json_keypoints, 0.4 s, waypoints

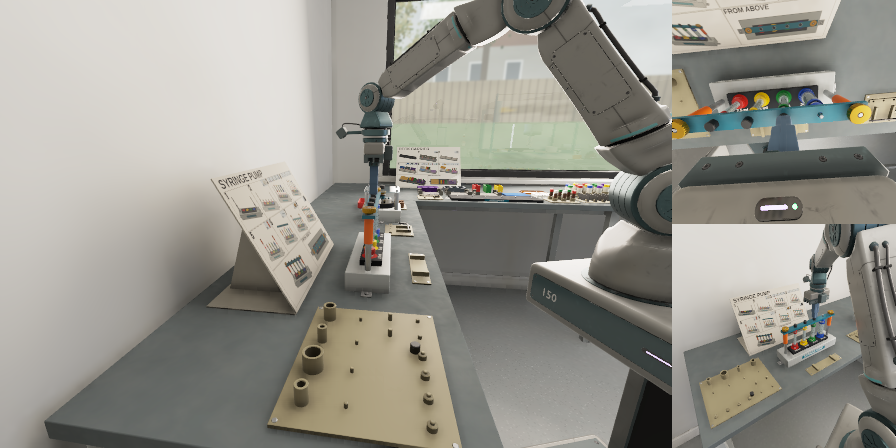R 435 -386 202, 1 -1 -100, -34 -94 0, 0. Camera 679 421 338, -17 -95 -26, -98 18 -1
{"arm": {"points": [434.7, -385.0, 322.5, 438.9, -376.3, 202.4, 432.1, -395.1, 202.5]}}

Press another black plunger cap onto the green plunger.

{"arm": {"points": [436.4, -386.4, 321.9, 439.0, -376.4, 201.9, 432.2, -395.2, 201.9]}}
